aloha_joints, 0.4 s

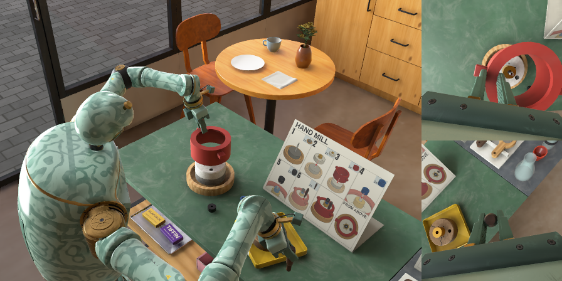R joints 108 65 -88 113 -143 95 33, 580 -339 990, 54 -12 -83, -20 -98 1, 21. L joints 110 66 -87 115 120 -111 -84, 509 326 977, 25 5 -97, 20 -98 0, 21. Torso joints 238. Base. Camera 115 -1107 2034, 23 77 -60, 96 -29 0
[1.912, 1.145, -1.511, 2.004, 2.091, -1.929, -1.468, 0.19, 1.885, 1.126, -1.529, 1.973, -2.497, 1.665, 0.572, 0.19, 0.238, 0.000, 0.000, 0.000]

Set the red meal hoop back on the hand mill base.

[1.847, 1.158, -1.520, 2.020, 2.006, -1.854, -1.497, 0.00, 1.880, 1.126, -1.531, 1.973, -2.498, 1.661, 0.575, 0.00, 0.239, 0.000, 0.000, 0.000]
